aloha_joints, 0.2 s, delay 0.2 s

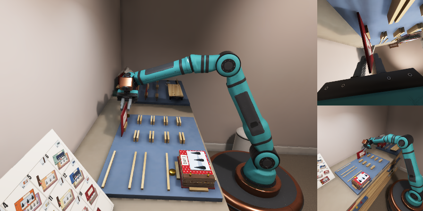R joints 108 25 85 63 92 -114, 13 -809 114, 91 -8 -40, 9 100 0, 24. Base. Camera 969 -741 532, -92 10 -38, 9 99 5
[1.878, 0.444, 1.483, 1.107, 1.612, -1.992, 0.22, 0.000, 0.000, 0.000]

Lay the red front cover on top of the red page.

[1.878, 0.444, 1.483, 1.106, 1.612, -1.991, 0.00, 0.000, 0.000, 0.000]
